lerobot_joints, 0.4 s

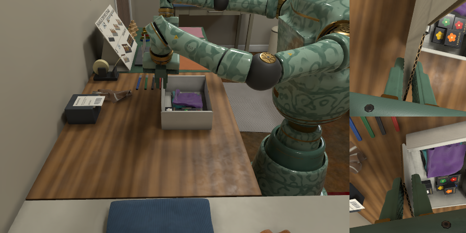R joints 99 33 -77 67 132 -106 -23, 628 -186 221, 5 33 -94, -100 0 -5, 13. L joints 96 32 -73 66 130 -108 -22, 629 183 218, 4 -34 -94, -100 0 -5, 13. Torso joints 269. Base. Camera 581 996 648, 0 -82 -57, -100 0 0
{"right_j1.pos": 98.7, "right_j2.pos": 32.7, "right_j3.pos": -76.5, "right_j4.pos": 66.6, "right_j5.pos": 131.8, "right_j6.pos": -106.0, "right_j7.pos": -22.6, "right_grip.pos": 12, "left_j1.pos": 96.5, "left_j2.pos": 31.6, "left_j3.pos": -72.6, "left_j4.pos": 65.7, "left_j5.pos": 130.4, "left_j6.pos": -108.4, "left_j7.pos": -21.5, "left_grip.pos": 11, "t1.pos": 269.3, "forward.pos": 0.0, "left.pos": 0.0, "turn_left.pos": 0.0}

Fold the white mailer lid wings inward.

{"right_j1.pos": 98.7, "right_j2.pos": 32.6, "right_j3.pos": -76.5, "right_j4.pos": 66.4, "right_j5.pos": 131.8, "right_j6.pos": -106.0, "right_j7.pos": -22.7, "right_grip.pos": 7, "left_j1.pos": 96.5, "left_j2.pos": 31.6, "left_j3.pos": -72.7, "left_j4.pos": 65.8, "left_j5.pos": 130.5, "left_j6.pos": -108.5, "left_j7.pos": -21.4, "left_grip.pos": 8, "t1.pos": 269.3, "forward.pos": -0.1, "left.pos": -0.2, "turn_left.pos": 0.0}
